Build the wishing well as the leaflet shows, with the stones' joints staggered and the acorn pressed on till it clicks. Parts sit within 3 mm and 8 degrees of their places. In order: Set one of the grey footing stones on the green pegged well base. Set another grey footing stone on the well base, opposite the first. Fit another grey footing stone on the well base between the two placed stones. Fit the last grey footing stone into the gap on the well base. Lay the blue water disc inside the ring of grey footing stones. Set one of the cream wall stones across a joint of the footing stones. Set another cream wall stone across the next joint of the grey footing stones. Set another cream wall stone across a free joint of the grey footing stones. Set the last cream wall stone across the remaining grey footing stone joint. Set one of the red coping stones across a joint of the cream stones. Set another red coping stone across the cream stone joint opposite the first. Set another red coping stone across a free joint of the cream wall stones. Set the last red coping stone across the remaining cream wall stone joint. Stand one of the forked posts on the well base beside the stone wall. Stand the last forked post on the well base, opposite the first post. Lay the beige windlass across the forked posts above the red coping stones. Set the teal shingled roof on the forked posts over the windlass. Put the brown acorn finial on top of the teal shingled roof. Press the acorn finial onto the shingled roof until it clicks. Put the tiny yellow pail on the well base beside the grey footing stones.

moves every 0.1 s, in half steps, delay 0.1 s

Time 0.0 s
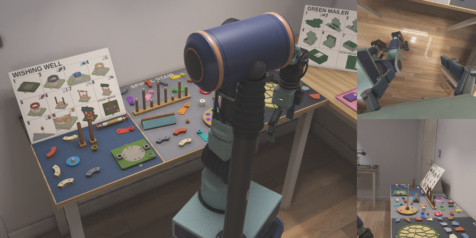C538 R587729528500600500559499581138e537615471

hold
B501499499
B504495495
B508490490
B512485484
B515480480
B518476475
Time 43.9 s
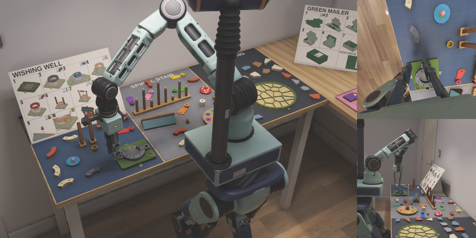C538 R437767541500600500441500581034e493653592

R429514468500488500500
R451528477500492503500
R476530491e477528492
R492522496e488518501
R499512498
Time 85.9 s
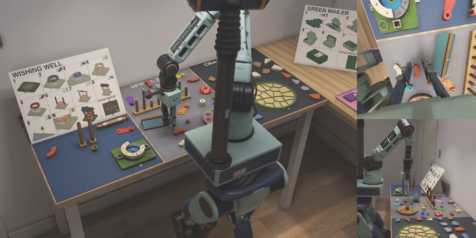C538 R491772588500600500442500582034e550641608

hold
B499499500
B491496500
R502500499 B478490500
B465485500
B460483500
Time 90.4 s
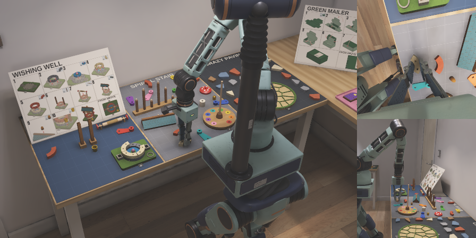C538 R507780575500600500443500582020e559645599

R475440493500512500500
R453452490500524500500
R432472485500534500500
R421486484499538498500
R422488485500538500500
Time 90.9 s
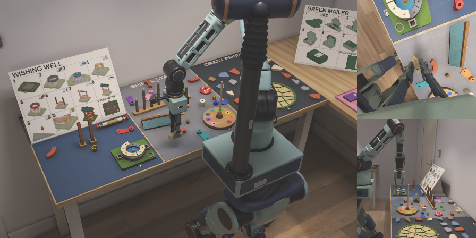C538 R495769573501600500460500592020e558639594

R422488485500538503500e443510497
R424488484500538503500e445512496
R424488484500538503500e443512490
R424488484500538500500
R425488486500536500500
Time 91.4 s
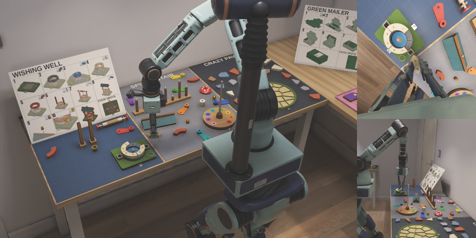C538 R474765569500600500495500600020e541642592

R431492487501534502500
R444508489501528502500
R458524491501520502500
R475528496500512503500
R492522499
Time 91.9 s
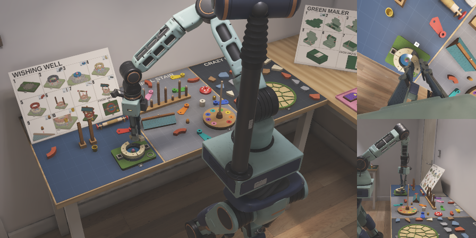C538 R458768566501600500521500598020e527646589

R500510500
R500504500500500500500
R500500500
hold
hold
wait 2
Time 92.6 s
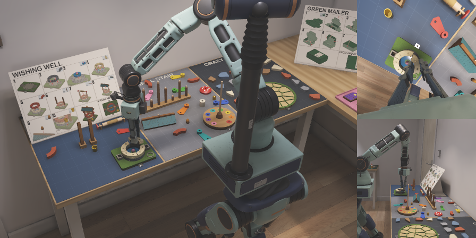C538 R458770566500600500522500597020e525648589

R500506503500502500500e498508507
R498512504500504500500
R500516503
R500518500
R500514500
R500512500
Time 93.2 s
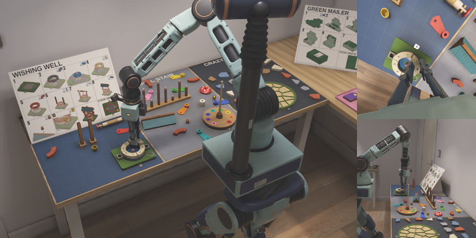C538 R458773567500600500524500597020e523650590

R500508500
R500508500
hold
hold
R500502500500500500510
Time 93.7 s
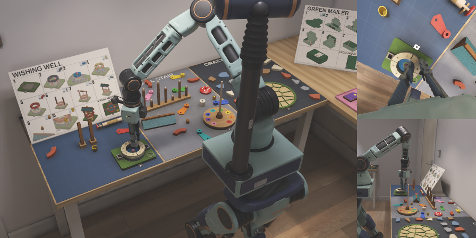C538 R458775567500600500524500597020e522651590

R500502500500500500506
hold
hold
hold
hold
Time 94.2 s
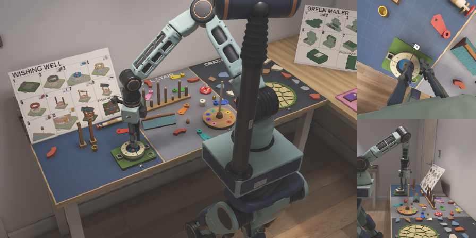C538 R458775567500600500524500597026e522651590

hold
R500488500
R501476502
R508458504500496500500
R520446510500490500508
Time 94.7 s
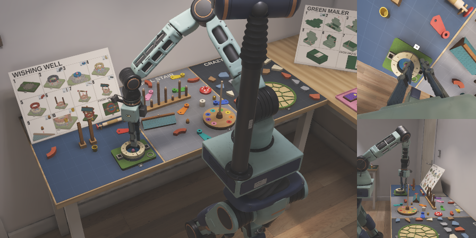C538 R458773567500600500524500597026e523650590

R542462526500480500500e557478513
R561486539500470500500e565488524
R570500545499464498500
R571504542499464498500
R572506544500464500500
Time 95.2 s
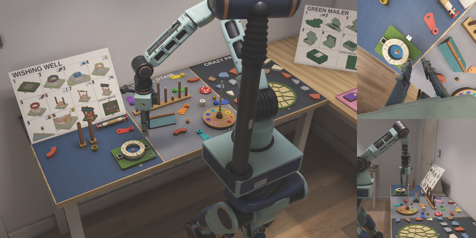C538 R470765574500600500503500600034e539644593

R570506545500466500500e570496518
R570504545502466499500e570500518
R570504545500464497500
R568506542499466498500
R563510538499470498500
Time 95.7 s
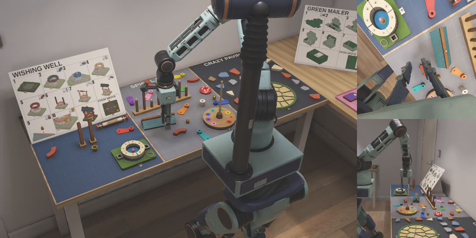C538 R490766586500600500470500595034e558643597

R549522529502476499500
R533532521502484499500
R517530513500492500500
R505522504
hold
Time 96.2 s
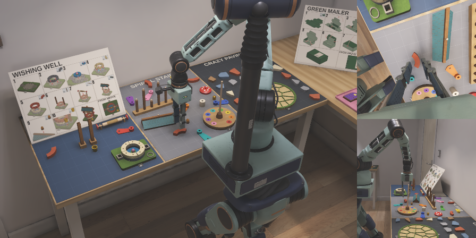C538 R501772593500600500452500588034e567645600

R499502498502500499500
hold
hold
hold
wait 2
R501508502500502500500e500510507
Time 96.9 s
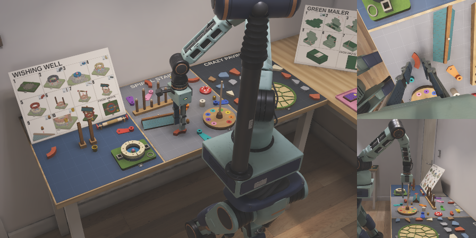C538 R501774593500600500452500588034e566646600

R501518502500506500500
R501528502500506500500
R500532500500504500500
R500528500
R500518500500502500466
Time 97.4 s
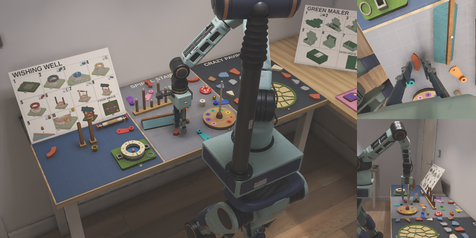C538 R501779593500600500455500589034e564649603

R500508500
R500504500
hold
hold
hold
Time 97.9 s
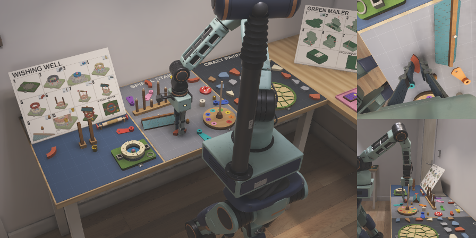C538 R501782593500600500456500590020e563650604

hold
hold
R500490500
R499476498
R496454495500504500500
R490440490500512500500e518470474
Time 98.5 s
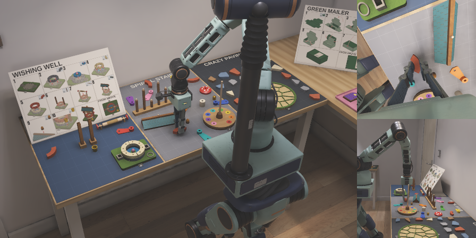C538 R501778593500600500456500590020e564649603

R480452483500522500500
R472472479500532500500
R467484475500536500500
R468490474500538500500
R468492474498538501500
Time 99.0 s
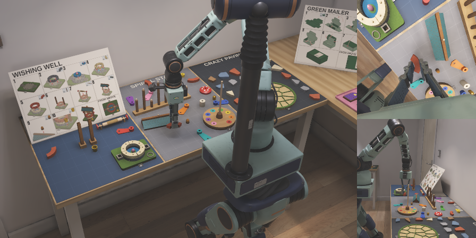C538 R495768588500600501481499598020e561642596

R467490472498536501500
R468490474500536500500
R468492474500536500500
R468490474500536500500e471494487
R468490474500536500500
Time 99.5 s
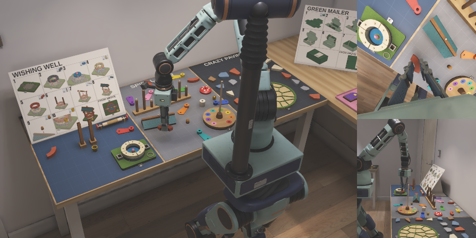C538 R486766580500600500515500599020e551638591

R468490474498536501500
R468492474498536501500
R468490474500536500500
R467490472501538502500
R468490474501536502500
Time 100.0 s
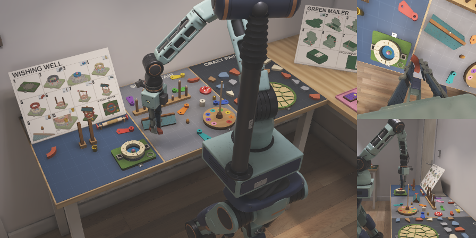C538 R477763573500600500548500588020e543637587

R468490474500536500500
R468490474500536500500e472500486
R468492474500536500500
R469494475500536500500
R471496477500534500500
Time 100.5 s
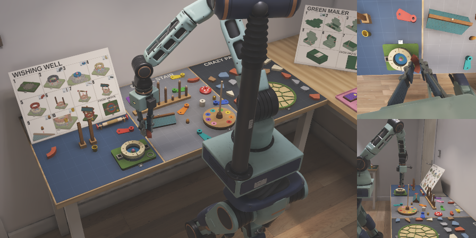C538 R468761566500600500575500566020e535636581

R476510481500528500500
R482522486500520503500
R490526493500510503500
R498520497500504500500
R500512497
